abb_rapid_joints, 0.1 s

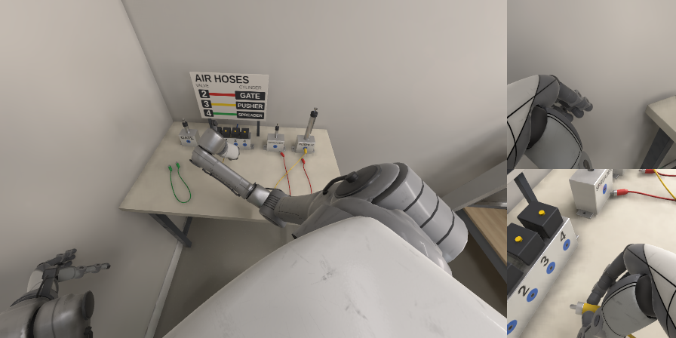R joints 25 9 -14 91 -16 -105 150, 670 -308 866, 65 2 -76, -46 -78 -42, 0, tips 18 39 121, 19 62 123, 7 48 68, -11 46 60. L joints -7 17 -12 135 -1 -77 71, 505 273 910, 37 -44 -82, -77 -64 0, 104, tips 9 10 133, 25 -112 135, 6 -113 135, -11 -113 131. Torso joints 777. Base. Head -38 51. Camera 114 -47 1470, 50 -39 -77, -62 -79 0
T_ROB_R: MoveAbsJ [25.1,8.9,-13.7,90.8,-16.0,-105.4,150.2], vmax, fine, tool0;
T_ROB_R: g_MoveTo 0.0;
T_ROB_R: Set_thumb [17.8,39.0,121.4];
T_ROB_R: Set_index [19.4,61.8,123.1];
T_ROB_R: Set_middle [7.0,48.3,67.8];
T_ROB_R: Set_ring [-10.8,46.4,59.8];
T_ROB_L: MoveAbsJ [-7.4,17.2,-12.2,135.2,-1.3,-77.5,71.1], vmax, fine, tool0;
T_ROB_L: g_MoveTo 103.7;
T_ROB_L: Set_thumb [8.8,9.9,133.1];
T_ROB_L: Set_index [24.9,-112.4,134.9];
T_ROB_L: Set_middle [6.5,-112.6,135.3];
T_ROB_L: Set_ring [-11.3,-113.2,131.3];
Set_torso [776.9];
Set_base [0.0,0.0,0.0];
Set_head [-38.1,50.6];

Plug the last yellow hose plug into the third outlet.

T_ROB_R: MoveAbsJ [25.7,7.8,-8.6,87.9,-17.3,-104.9,154.4], vmax, fine, tool0;
T_ROB_R: Set_thumb [19.8,62.8,110.6];
T_ROB_R: Set_index [23.7,39.0,108.4];
T_ROB_R: Set_middle [7.0,48.4,67.8];
T_ROB_R: Set_ring [-10.7,45.8,60.0];
T_ROB_L: MoveAbsJ [-7.3,17.3,-12.3,135.3,-1.3,-77.7,71.1], vmax, fine, tool0;
T_ROB_L: Set_index [24.9,-112.5,134.8];
T_ROB_L: Set_middle [6.5,-112.5,135.3];
